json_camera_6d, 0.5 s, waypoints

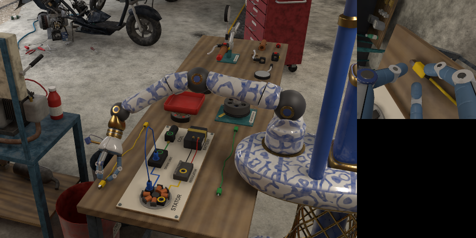R -279 213 1559, -22 96 -19, 23 24 94, 29, tips 0 -24 146, 19 11 146, -19 11 146. Base. Camera 1857, 0 -86 -51
{"arm": {"position": [-0.279, 0.213, 1.559], "rotation": [-0.948, -0.167, 0.272, 0.230, 0.236, 0.944], "gripper": 0.029, "thumb": [0.000, -0.024, 0.146], "index": [0.019, 0.011, 0.146], "middle": [-0.019, 0.011, 0.146]}, "base": [0.000, 0.000, 0.000]}

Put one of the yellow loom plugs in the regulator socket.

{"arm": {"position": [-0.282, 0.226, 1.563], "rotation": [-0.947, -0.171, 0.272, 0.229, 0.238, 0.944], "gripper": 0.032, "thumb": [0.000, -0.024, 0.147], "index": [0.021, 0.012, 0.146], "middle": [-0.021, 0.012, 0.147]}, "base": [0.000, 0.000, 0.000]}
